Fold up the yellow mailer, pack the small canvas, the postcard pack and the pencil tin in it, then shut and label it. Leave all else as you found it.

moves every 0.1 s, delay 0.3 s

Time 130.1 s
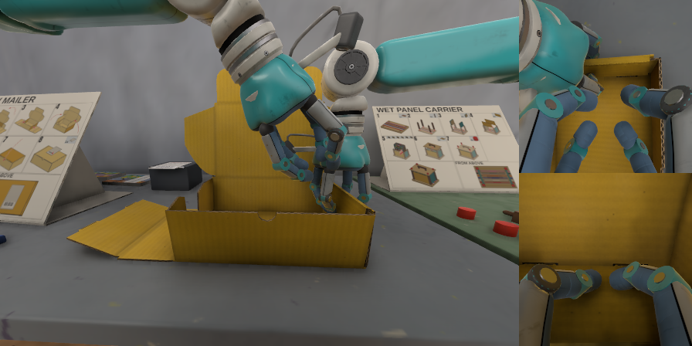C512 R535530323503600501573497568012t500486620i514500620m500512619r488500619e600472297 L520508309551583523559485420028t500523623i516500623m500483623r482500623e417462299 E500512

R500499499t500515491i478499486m499478484r521500485 L518503494503497508500t500496499i495500498m500505498r505500498
Ri477499485m499477483r522500484 L507500497t500487494i486500491m500514491r515500491
L502499498500500501500t500483490i477500481m500524481r523500482
Lt500504502i504500502m500497502r496500502
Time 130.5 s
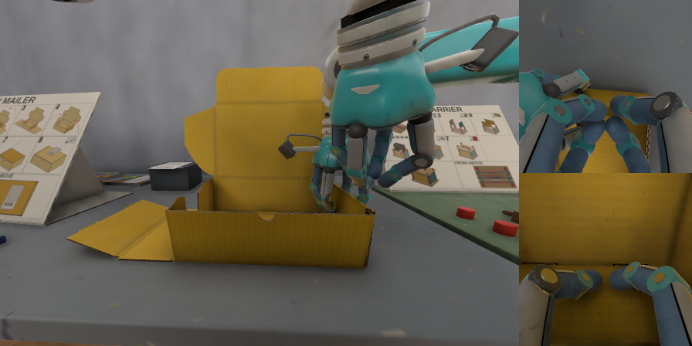C512 R535530323503600501573497568012t500487620i514500620m500512619r488500619e600472297 L536511305527590534566508425006t500512620i506500619m500493620r494500619e449454297 E500512

Rm499476483 Lt500505502i503500502m500498501r497500502
Lt500505503i508500504m500494503r492500504
Rm499476482r523500483 Lt500499500i499500500m500502499r501500500
R500498497 L499498498t500492497i489500494m500512494r511500494
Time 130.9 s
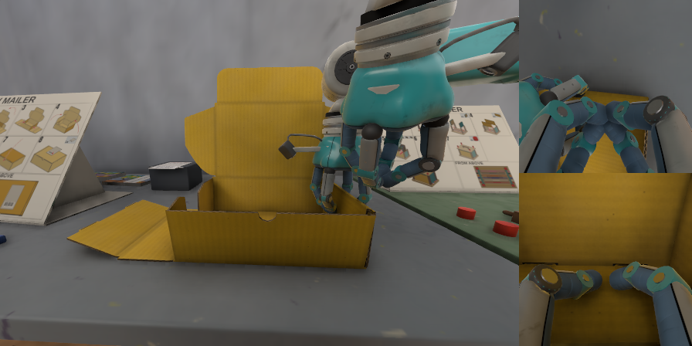C512 R535530323503600501573497568012t500487620i514500620m500512619r488500619e600472297 L537511304525591534566510426005t500510620i506500620m500491621r493500620e453453296 E500512

L499498497t500488493i482500488m500519488r519500488
Lt500503503i506500503m500495503r494500503
Rt500517490i475500483m499474480r525500481 Lt500505503m500494503
Rt500517489m499474479 Li507500503
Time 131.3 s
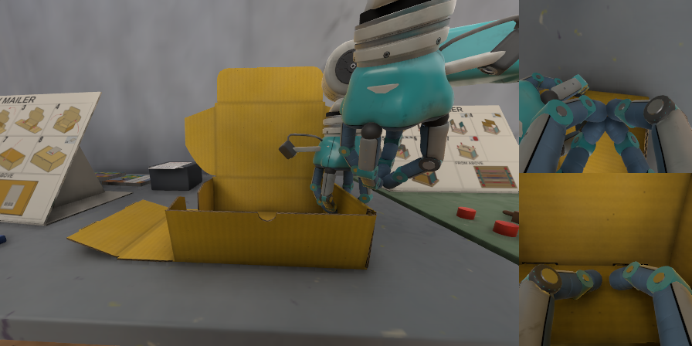C512 R535529323503600501573497568012t500487620i514500620m500512619r489500619e601472296 L536511304525591534566510426003t500509621i506500620m500493620r494500620e453453296 E500512

Rt500515491i477500485m499476482r523500483 Li503500501r497500501
Rm499476482 L496504496501501500500
Rm499476481 L492510493501501499500
R500499499m499476481 L492511495
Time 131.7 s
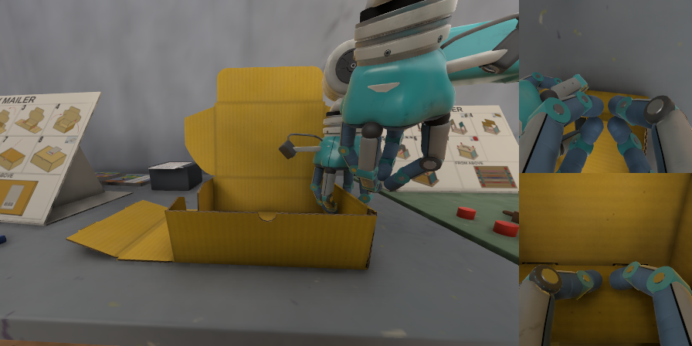C512 R535529323503600501573497568012t500487620i514500620m500512619r489500619e601472296 L536511304525591534566510426012t500513623i512500623m500488623r488500623e453453296 E500512

Rm499476481 L496509498
R501500499m498476481 L498508499
R500501499m498476481r523500482 L498508499
Rm498476481 L497509500r496500502
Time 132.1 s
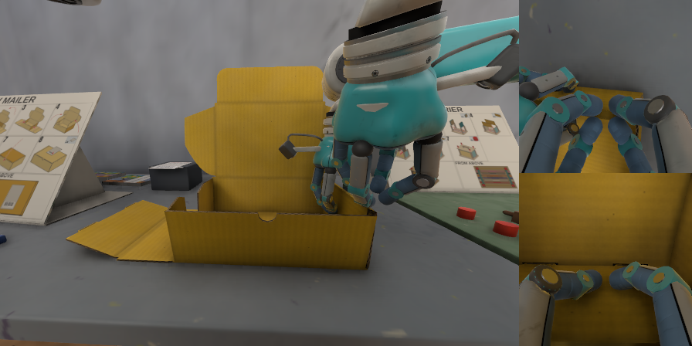C512 R535530323503600501573497568012t500487620i514500620m500512619r489500619e601472296 L534515302526590535566510425013t500513623i512500623m500487623r488500623e450455297 E500512

R500502499t499518489i474500482m499472477r527500478 L497509502r493500504
Rt499520486i470500477m499470472r530500474 L498510502r489500506
R500503499t499523483i467500473m499467468r532500469 L498510503r486500508
Rm499467468 Lr483500510
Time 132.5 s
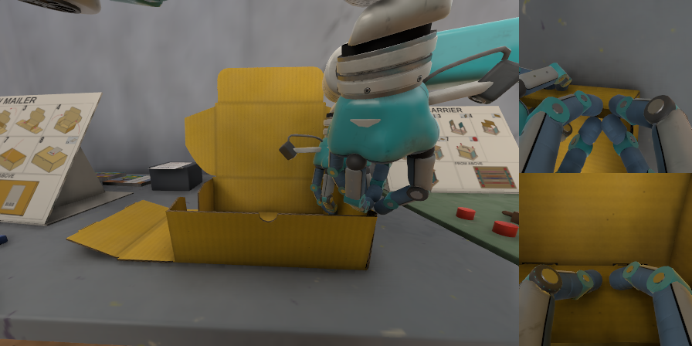C512 R535530323503600501573497568012t500487620i514500620m500512619r489500619e601473297 L533518302526590535565510425013t500513623i512500623m500487623r496500617e449456298 E500512

Rt500524480i465500468m500468471r531500472 L499509503t500499500r480500511
Rt500524481 Lr477500512
Lr475500513
Rm500468472 Lr472500513
Rt500518487i471500477m500474480r525500480 L499511503r469500513
R500502499t500503497i490500493m500492495r507500495 L498512503r467500513
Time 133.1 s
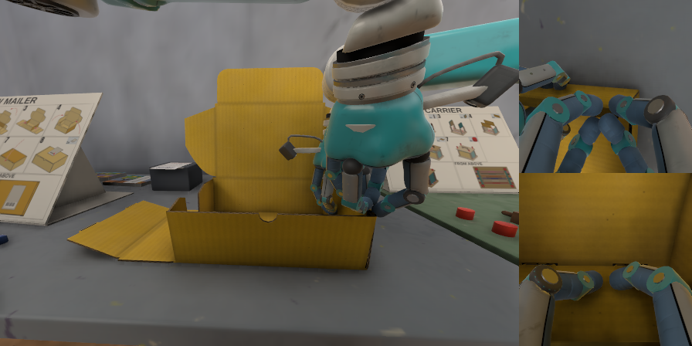C512 R535530323503600502573497568011t500488620i514500620m500512619r488500619e601473297 L532518302527590535565509425013t500513623i512500623m500487623r498500617e449456299 E500512

R500501499499500500500t500488503i510500502m500512503r488500504 L498513503r464500513
R500500499t500485503i515500503m500516504r483500505 Lr462500513
R500498499t500484503i516500503m500518504r481500505 Lr460500512
R501496501t500492501i510500502m500511502r490500502 Lr459500512
R501487501500501501500t500499501i503500501m500503501r497500501 Lr457500512
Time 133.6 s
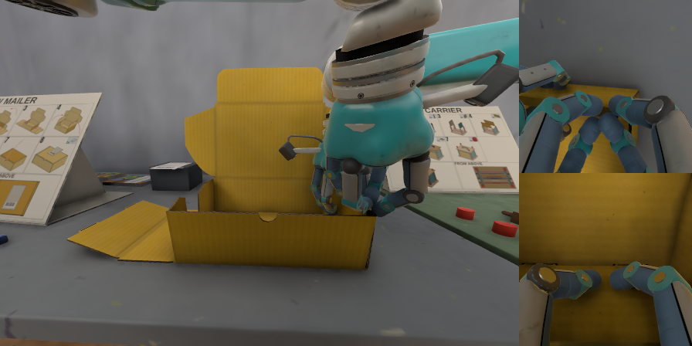C512 R535530323503600501573497568015t500485620i515500620m500513619r487500619e601473297 L532518302527590535565509425013t500513623i512500623m500487623r498500618e449456299 E500512

R501475501r501500500e502484498 Lr456500511
R501466502500501502500i499500500r501500500 Lt500499499r455500511
R503463502500502502500 Lr454500510
R508474501499501498500 Lr453500510
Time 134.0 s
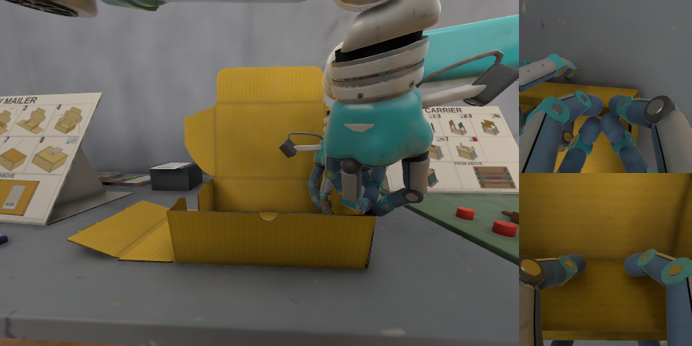C512 R535527323503600501573497568045t500471623i529500623m500529623r471500623e601472297 L532518302527590535565509425013t500513623i512500623m500487623r497500618e449456299 E500512

R512490500499500494500 Lr452500510
R509502501500500495500 Lt500499500r452500510
R504507501500500498500 Lr451500510
R500509500 Lr450500509
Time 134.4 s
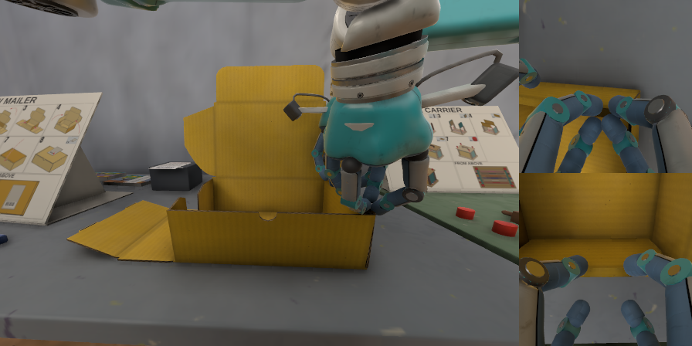C512 R538514323504600500574497567042t500472624i528500623m500528623r472500623e602463295 L532518302527590535566509425012t500513623i512500623m500487623r495500619e449456299 E500512

R499508500
R500506501
R500507501t500499500
hold
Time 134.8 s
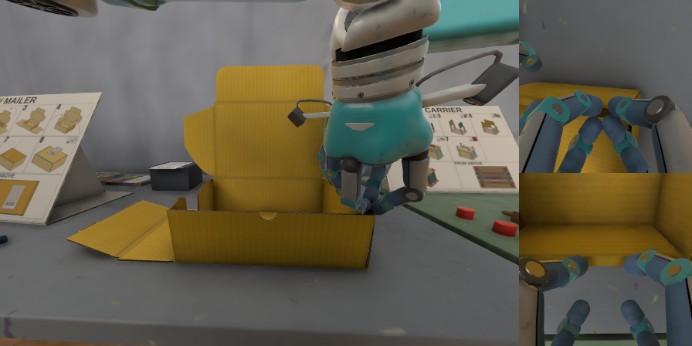C512 R539516323507600500574495567042t500473623i528500623m500528623r472500623e602464295 L532518302527590535566509425012t500512623i512500623m500487623r495500619e449456299 E500512

Rt500498501
Rt500497501
Lt500501500
hold
Lt500501501
Rt500496502i502500502 L497512501t500504501i503500500m500497500r448500509
L499508501t500508500i507500500m500493500r444500507
L502502500t500509500
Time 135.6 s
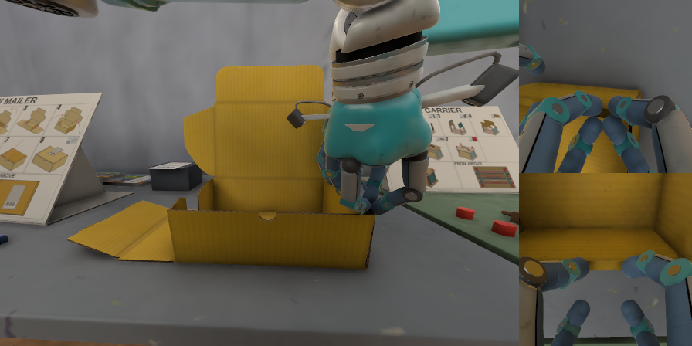C512 R539516323506600501574495567041t500474622i527500622m500528623r472500623e602465296 L532518303527590535566509425012t500513623i512500623m500487623r494500618e449456299 E500512

R501505500t500495502i503500502 L502498499t500504500
R501504500 L502496498
R501503500 L502493498r466500502
R501502500i504500502 L500491495t500501500i503500500m500498500r471500500
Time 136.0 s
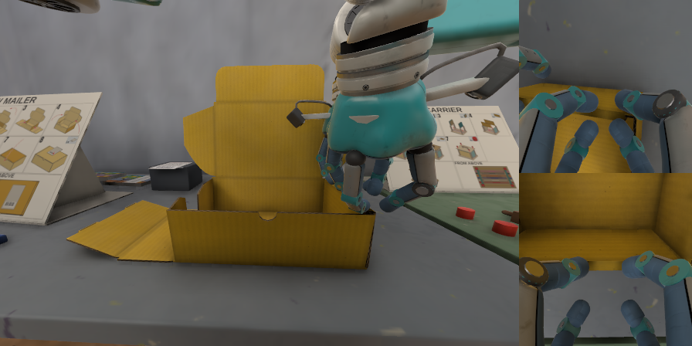C512 R539516323506600501574495567041t500473623i526500623m500528623r472500623e602465295 L533516303527590535566510425026t500521623i518500623m500482623r484500621e449456298 E500512

R501499500t500497501i504500501 L498488495r479500499
R501495500i504500501 L495486497r490500499
R500489499t500502500i503500500 L484488499r501500500
R500484499t500503499i499500499 L472492501r521500499
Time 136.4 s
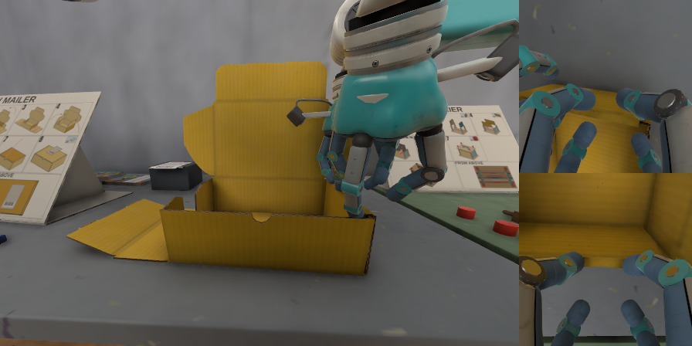C512 R539516323506600500574495567046t500468624i528500624m500528623r472500623e602464295 L534512302526590535565510425028t500521623i520500623m500480623r455500627e450454297 E500512

R499486500t500504499 L460495502r527500498e461493503
R498490500i498500499 L452495503t500507500i508500500m500491500r515500497
R497493499 L449495505497501499500t500517500i517500500m500483500r497500497
R497494498t500504500i497500500m500497500r503500500 L449494507493501497500t500524499i524500500m500476500r483500498
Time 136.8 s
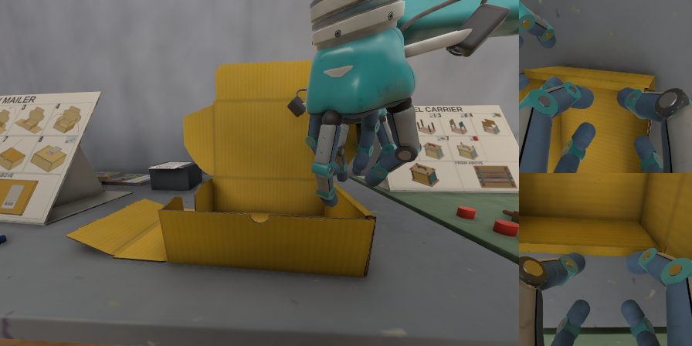C512 R539511323507600500574495567044t500470624i530500624m500528623r472500623e602462295 L525508302526590535565510425030t500522623i522500623m500479623r459500626e443451298 E500512

R490496495500500505500t500506500i495500500m500495500r506500500 L448494509490501495500t500521499i522500500m500478500r481500499
R479498491501500512500i495500500m500495500 L449495510488501493500i514500500
R469501487505493509500t500503499i497500499m500497499r503500499 L448495511487502493500r493500500
R462503484510485502500t500509497i488500496m500488496r512500496 L448495511487502493500
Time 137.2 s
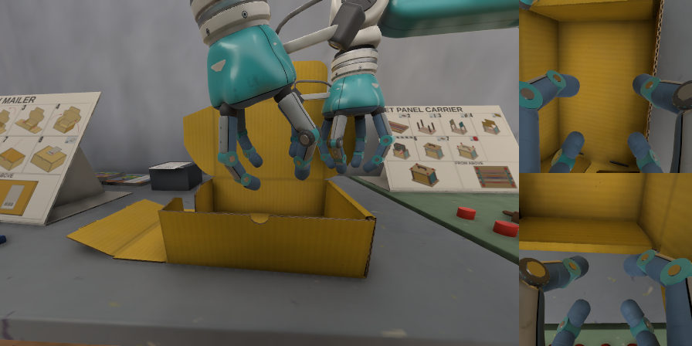C512 R537509322504600500574497567037t500475624i526500623m500526623r474500623e601461295 L499506305531591526565500424073t500544623i543500623m500458623r457500623e411452296 E500512

R462508484511483498500t500501500i498500500m500498500r501500500 L448496511487501493500
R470516487509485497500e474501509 L449497512487501493500e460512472
R483529492506491498500t500496501m500504502 L449502513490502492500e462512469
R494541497502497499500 L448507513494501489500
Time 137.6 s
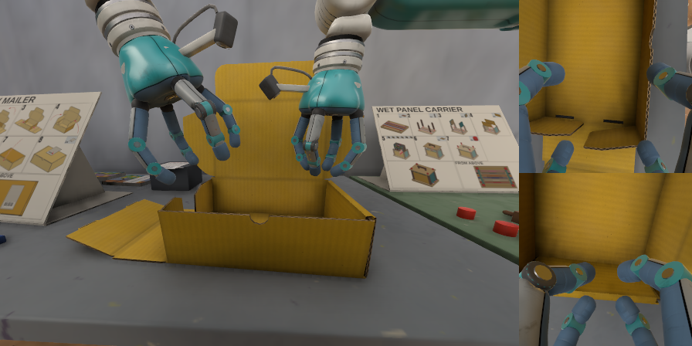C512 R523510317496599510564495577024t500482622i519500622m500519621r482500622e597462297 L479505309541591509562480424086t500549623i549500623m500451623r451500623e391458288 E500512

R499541498 L448513514497501486500
R500533499 L449516515499501485500
R500526499 L453519514499500486500
R501521500 L459521512499500486500
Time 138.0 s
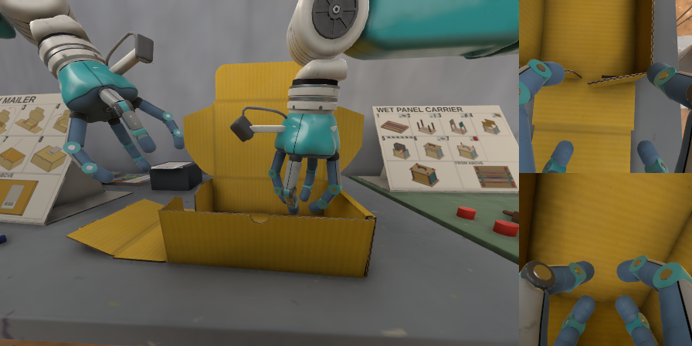C512 R517525315498599516555488583030t500478623i521500623m500521623r479500623e590467300 L457506315555584497556461427086t500550623i549500623m500450623r451500623e373464274 E500512

R501512500 L470525508500500486500
R500505499 L482528504500500487500
Rt500499501 L492528502500500489500e498519496
R501505500 L496526501500500490500e500518499
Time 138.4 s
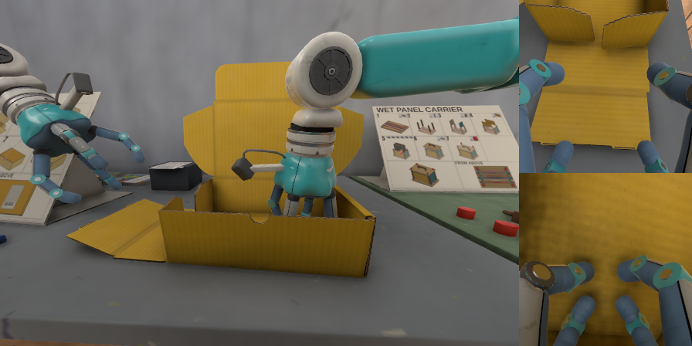C512 R517535315497599516555488583029t500479622i522500623m500522623r479500623e589474300 L437515321572569496546448428086t500550623i549500623m500450623r451500623e363473261 E500512

Rt500498502 L498516499500500494500
hold
Rt500497502r498500502 L501499500
hold
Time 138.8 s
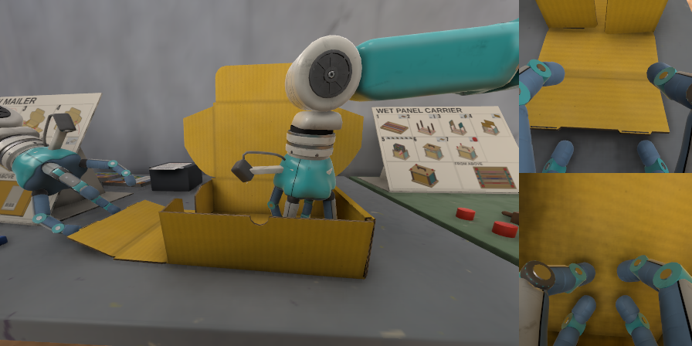C512 R516535315497599516555488583028t500480622i522500623m500522623r479500622e589475301 L434527322583556496537441428086t500550623i549500623m500450623r451500623e362482259 E500512

Rt500496502r497500502
hold
Rt500495502r496500502
Rt500495503 L501499501
hold
Rt500494503r495500502
hold
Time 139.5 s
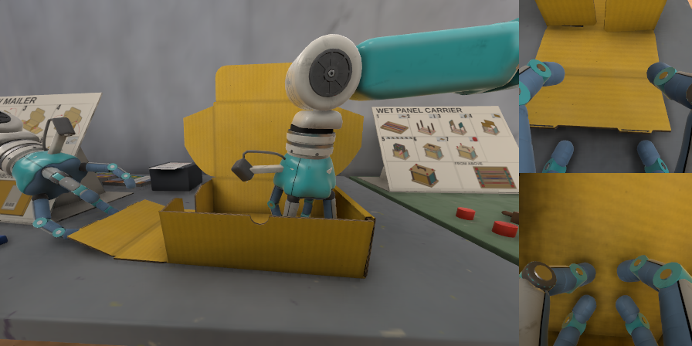C512 R516535315497599516555488583028t500480622i522500623m500522623r480500623e589475301 L434527321583556496537441428086t500550623i549500623m500450623r451500623e362483259 E500512

hold
Rt500493503 L495500498500497500500
Rr494500502 L493501495500495499500t500503501i504500500m500497500r497500500
R501505500501500499500t500492503 L499501496500496497500
L506502500500498496500t500503500m500497500r497500500
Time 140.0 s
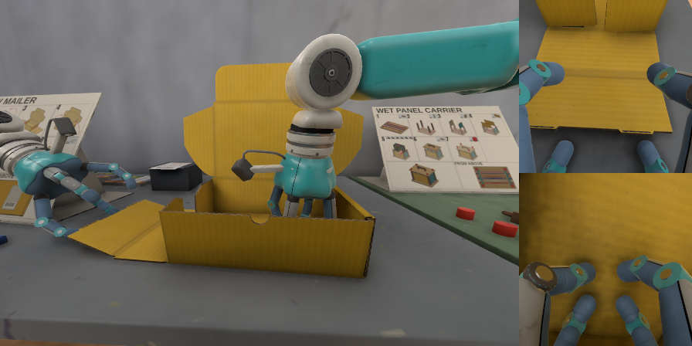C512 R516535315497599516555489583028t500480623i522500623m500522623r480500623e589475301 L434527322583556496537441428086t500550623i549500623m500450623r451500623e362483259 E500512

Rt500491503r494500502 L511499502500500495500t500504500i504500500m500496500r496500500
L513496501500500494500r496500500
L514494501500500493500t500505500i506500500m500494500r494500500
R501506500t500491503r494500502 L515493501500500493500t500502500i503500500m500497500r497500500
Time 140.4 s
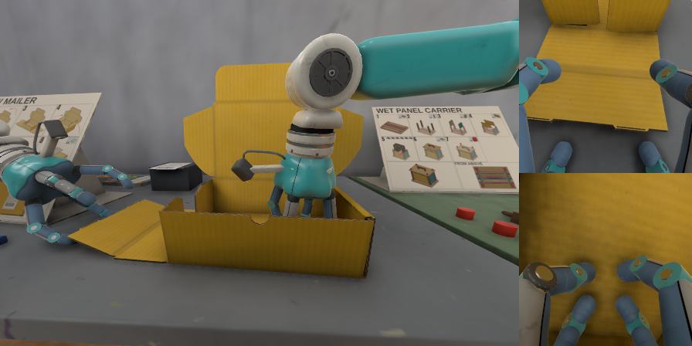C512 R516535315497599516555488583028t500480623i522500623m500522623r479500623e589475301 L434528321585553501539440430091t500552623i552500623m500448623r448500623e360483256 E500512

Rt500490503 L515491501500500493500t500506500i506500500m500494500r494500500
Rr493500502 L515490500500500493500t500503500i503500500m500497500r497500500
L515488500500500493500t500507500i507500500m500493500r493500500
Rt500490503 L516485501500500493500t500502500i503500500m500497500r496500500
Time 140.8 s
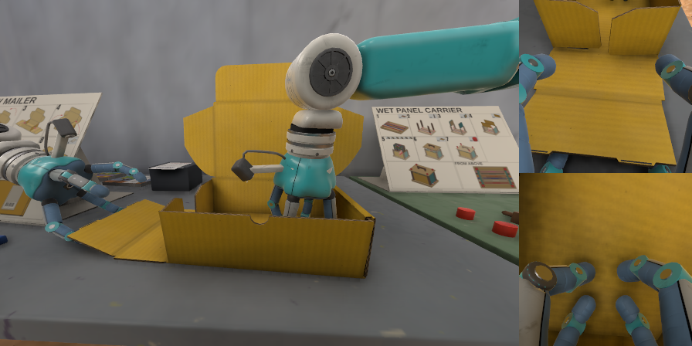C512 R516535315497599516555488583028t500480623i522500623m500522623r479500623e589475301 L440526321590544501532436430101t500557623i557500624m500443623r443500623e361487257 E500512

L517482501500500493500t500506500i507500500m500493500r492500500
Rt500489503 L518481500500500493500t500503500i503500500m500497500r496500500
Rr493500503 L518480499500500492500t500507500i506500500m500493500r493500500e502501504
L518480500500500491500t500503500i503500500m500497500r498500501
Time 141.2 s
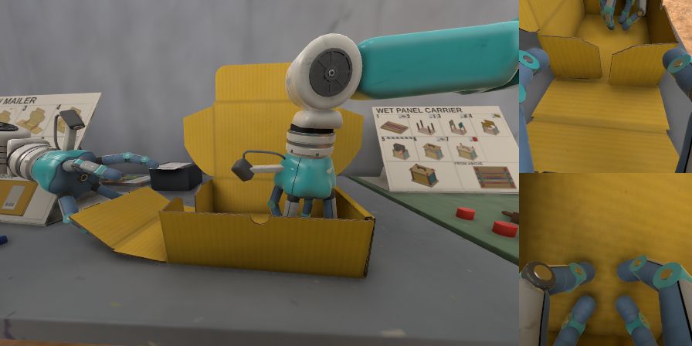C512 R517535315497599516555488583029t500479623i522500623m500522623r479500623e589475301 L448520322594534501524433430113t500563623i563500624m500437624r434500623e363490259 E500512

L519482501500501491500t500505499i505500499m500495499r497500500
Rt500489504 L519483501500503492500t500503500m500497500
L518486500500503494500r502500502
Rt500489504r492500503 L518490499500502495500r504500502
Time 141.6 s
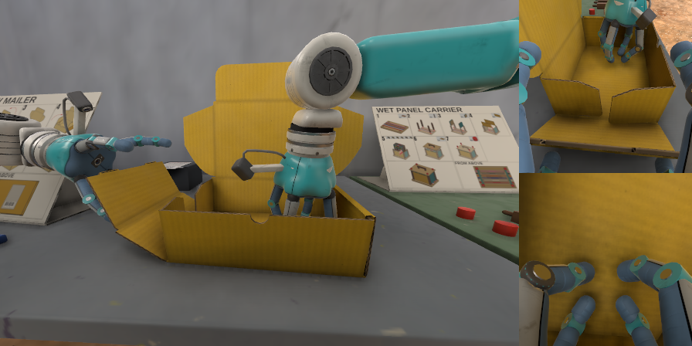C512 R517534315497599516555488583029t500479622i522500623m500522623r479500623e589474301 L455511322597522500516431429126t500570623i570500624m500430623r423500621e365491262 E500512

L517494498500502495500i501500500r506500503
Rt500489503 L516496498500502495500r507500502
L515499499500500496500r506500502
L514502499500499497500r506500502
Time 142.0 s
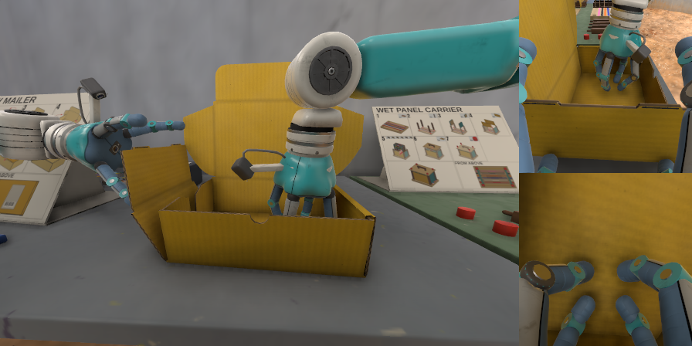C512 R517534315497599516555488583030t500479623i522500623m500522623r478500623e589474301 L462506321599515496508430429126t500573623i572500623m500427623r422500622e367494265 E500512

L509510499
L505518500500500501500
Rt500490503 L502521500500500503500
L502519500501500504500
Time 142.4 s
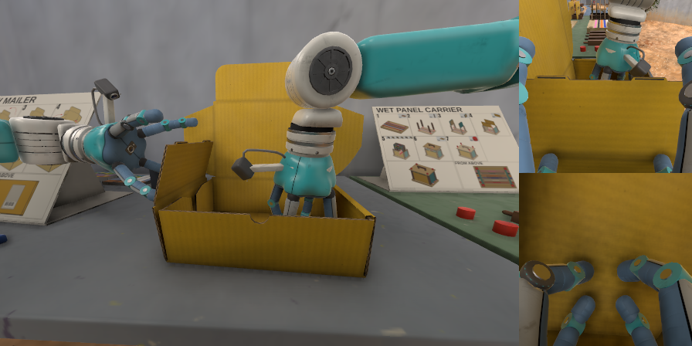C512 R517534315497599516555488583030t500478623i522500623m500522623r478500623e589474301 L469506321599509494502429429126t500573623i573500623m500427623r428500623e370499268 E500512

L501512500r500500499
hold
Rt500491503 Lr498500499
Lt500496500i495500501m500504500r503500500
